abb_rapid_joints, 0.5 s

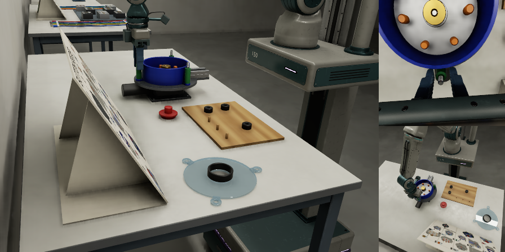R joints 7 44 -10 99 11 38 -20, 575 -133 110, 0 0 -100, 4 100 0, 27. Torso joints 612. Base. Camera 898 981 431, -38 -82 -42, -91 40 4
MoveAbsJ [7.5,44.2,-9.5,99.0,10.7,37.8,-20.3], vmax, fine, tool0;
g_MoveTo 26.8;
Set_torso [611.8];
Set_base [0.0,0.0,0.0];

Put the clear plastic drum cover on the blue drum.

MoveAbsJ [-0.6,36.0,-12.5,101.5,10.5,43.7,-8.4], vmax, fine, tool0;
Set_base [0.1,0.0,0.0];
